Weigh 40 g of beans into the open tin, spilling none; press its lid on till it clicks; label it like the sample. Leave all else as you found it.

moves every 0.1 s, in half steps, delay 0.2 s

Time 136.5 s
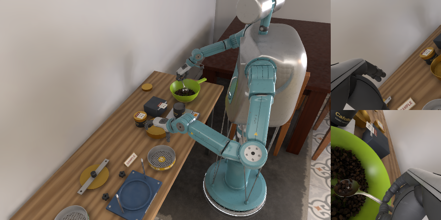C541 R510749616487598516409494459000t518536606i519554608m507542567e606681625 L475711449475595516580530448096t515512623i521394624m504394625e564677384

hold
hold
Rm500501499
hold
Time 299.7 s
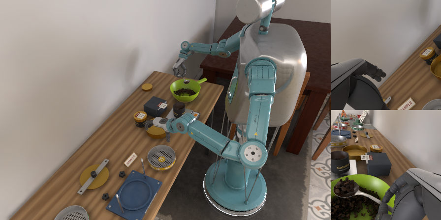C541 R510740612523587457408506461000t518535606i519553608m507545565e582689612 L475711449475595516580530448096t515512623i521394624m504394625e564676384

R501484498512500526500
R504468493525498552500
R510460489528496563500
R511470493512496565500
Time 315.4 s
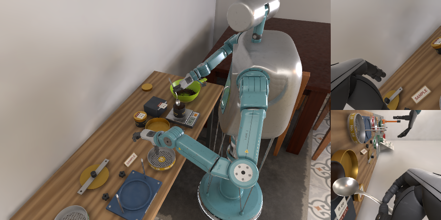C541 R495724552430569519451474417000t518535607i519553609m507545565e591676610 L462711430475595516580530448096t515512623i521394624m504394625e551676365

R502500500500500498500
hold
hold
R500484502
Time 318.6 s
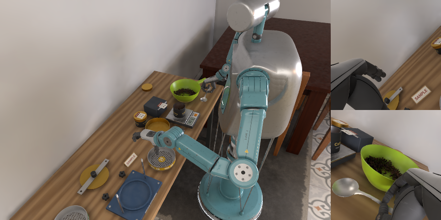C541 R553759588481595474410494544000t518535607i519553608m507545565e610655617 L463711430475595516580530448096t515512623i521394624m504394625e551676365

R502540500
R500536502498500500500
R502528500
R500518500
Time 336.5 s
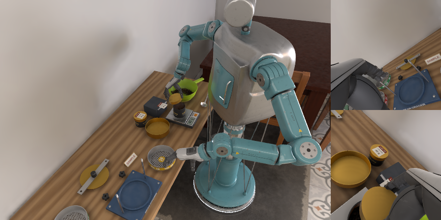C541 R498733544524594475406529515078t515503625i522597627m504595625e522667624 L499711400470595502595530493096t515512623i521394624m504394625e607677386

hold
R500500500
R500502500
R500510500496500501500
R502518500492502500500
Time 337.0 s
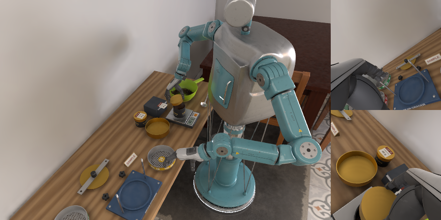C541 R499734543525593474405529513078t515503625i522597627m504595625e522667623 L499711400470595502595530493096t515512623i521394624m504394625e607677386

R502524500492504502500
R502524500494502501500
R502522500496500501500
R502520500
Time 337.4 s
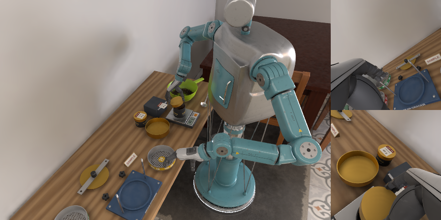C541 R500738543524592470405529513078t515503625i522597627m504595625e524668624 L499711400470595502595530493096t515512623i521394624m504394625e607677386

R504518501
R508512500
R514506499
R518502498
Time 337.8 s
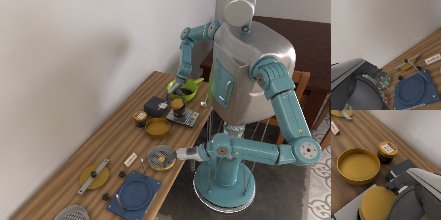C541 R501742543524592469405529512078t515503625i522597627m504595625e525670624 L499711400470595502595530493096t515512623i521394624m504394625e607677386

R516502498501500504500
R512502499502500508500
R510504498501500514500e503508497
R508504498502500518500
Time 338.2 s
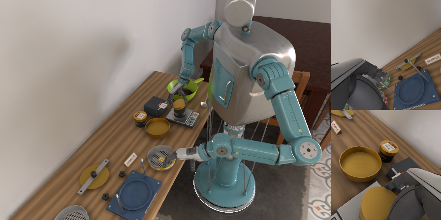C541 R504743542521593469404526513078t515503625i522597627m504595625e527671624 L499711400470595502595530493096t515512623i521394624m504394625e607677386

R506504499503500520500
R506506499503500520500
R506508499501500520500
R504508501500500518500
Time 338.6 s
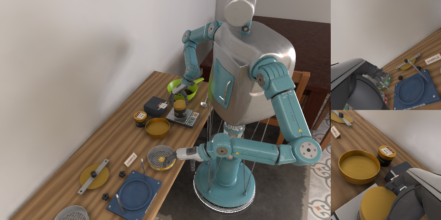C541 R505744542508595471402512513078t515503625i522597627m504595625e528674623 L499711400470595502595530493096t515512623i521394624m504394625e607677386

R504506501502500516500
R504504499503500512500
hold
Rt501528498i498489502m501488500
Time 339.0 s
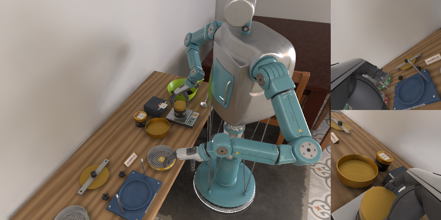C541 R505745542496596472401500513078t515503625i522597627m504595625e531678622 L499711400470595502595530493096t515512623i521394624m504394625e607677386

hold
hold
R500502500t502539495i499481502m501484499
R500508500t502542494i499479502m501483499
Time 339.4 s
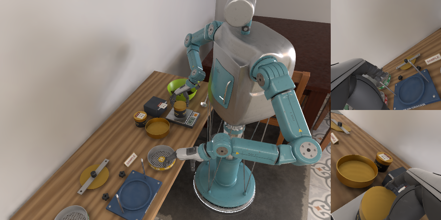C541 R505745542496596472401500513078t515503625i521597627m504595626e531678622 L499711400470595502595530493096t515512623i521394624m504394625e607677386

R500512500t502542493i499478502m501482499
R500514500t502542493
R500514500
R500516502
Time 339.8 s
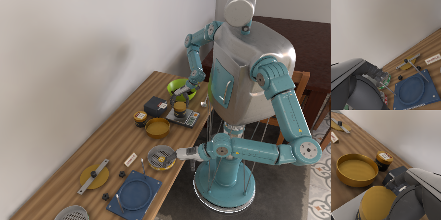C541 R505747542496596472401500513077t515504625i521596627m504595626e531679621 L499711400470595502595530493096t515512623i521394624m504394625e607677386

R500520502
R500520502
R500522502t502543493i499476502m500484499
hold
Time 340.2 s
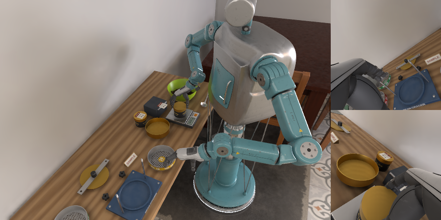C541 R505748542495596472401499513077t516503625i522596627m504595625e532679621 L499711400470595502595530493096t515512623i521394624m504394625e607677386

R500522502
R500522502
hold
hold
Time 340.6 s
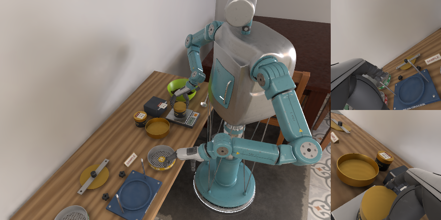C541 R505748542495596472401499513077t516503625i522596627m503595625e532679621 L499711400470595502595530493096t515512623i521394624m504394625e607677386

R500502500500500500500t501522499i499488502m501492500
R500504502502502500500t500501500i500499500m500499500
Rt500499500i500501500m500501500
Rt500499500
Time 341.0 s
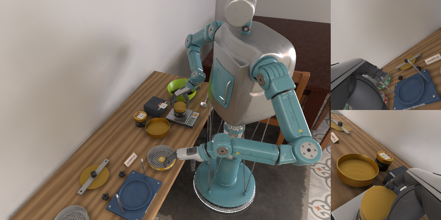C541 R505748542495596472401498513079t516502624i522597627m503595625e532679621 L499711400470595502595530493096t515512623i521394624m504394625e607677386

Rt500499500i500502500m500502500
R500500500500500498500t500498500m500503500
R500486500t500490499i499503499m500508500
R496468501500500498500t500486498i499505498m500509500
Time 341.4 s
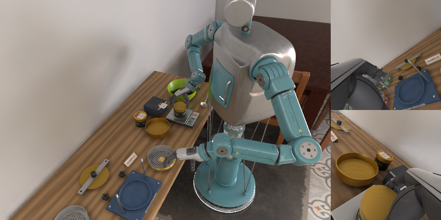C541 R505749542495596472401499514084t516500624i523600626m503597625e532680621 L499711400470595502595530493096t515512623i521394624m504394625e607677386

R486446501499500494500i499507498m501507500
R476434502500500490500t499496499
R476442502500500490500
R482458502498498492500
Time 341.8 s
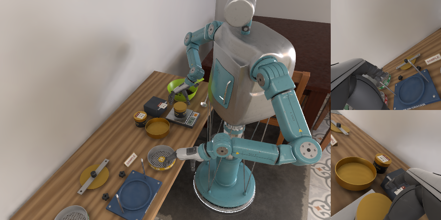C541 R502738542499596472401503514096t516486622i521603625m504606625e529674624 L499711400470595502595530493096t515512623i521394624m504394625e607677386

R490478502
R496494501500500498500
hold
hold
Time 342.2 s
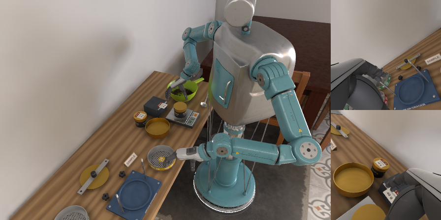C541 R500733543503596471401507513096t515487623i521605625m504606625e528670625 L499711400470595502595530493096t515512623i521394624m504394625e607677386

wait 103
Rm500499500
Ri498501499m500483499
Ri496501499m500456487
Ri495501499m501443463
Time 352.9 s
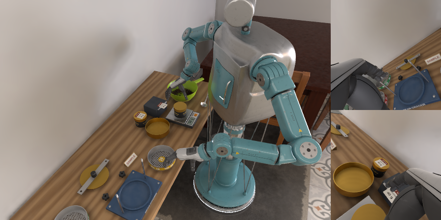C541 R500733543503596471401507513096t515487623i521604625m504602625e528670625 L499711400470595502595530493096t515512623i521394624m504394625e607677386

Ri496503499m502458455
Rm502481467
hold
Rm500498493
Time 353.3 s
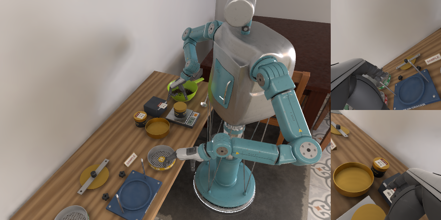C541 R500733543503596471401507513073t515487623i516604624m506545582e528670625 L499711400470595502595530493096t515512623i521394624m504394625e607677386

Rm500499495
hold
hold
Lt511493502i500495498m500498500
